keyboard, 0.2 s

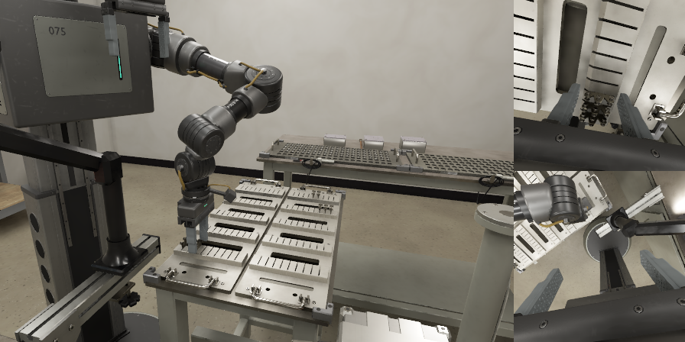R -246 -22 743, 0 100 0, -61 0 -79, 110. L -142 437 751, 0 100 0, -28 0 -96, 54. Base. Camera 479, 1 31 95, 100 -2 0

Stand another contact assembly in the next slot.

L> r1
